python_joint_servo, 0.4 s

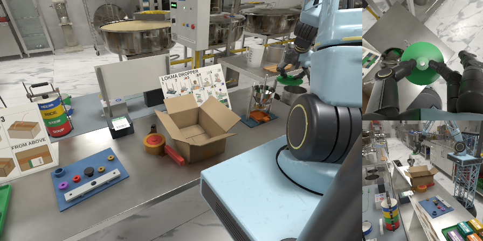R joints 37 24 -13 120 32 8 62, 513 -516 1085, 32 -38 -87, -77 -63 -1, 27, tips 0 -27 175, 30 95 176, 0 24 177, -30 95 176. Torso joints 589. Camera -86 406 1470, 74 -37 -56, -46 -89 -3
arm.servo_j([0.650, 0.422, -0.230, 2.089, 0.565, 0.140, 1.082])
arm.gripper.move(0.027)
arm.move_thumb(0.000, -0.027, 0.175)
arm.move_index(0.030, 0.095, 0.176)
arm.move_middle(0.000, 0.024, 0.177)
arm.move_ring(-0.030, 0.095, 0.176)
torso.move(0.589)

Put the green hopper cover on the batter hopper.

arm.servo_j([0.383, 0.371, -0.396, 2.055, 0.406, 0.239, 1.299])
arm.gripper.move(0.013)
arm.move_thumb(0.000, -0.015, 0.172)
arm.move_middle(0.000, 0.005, 0.170)
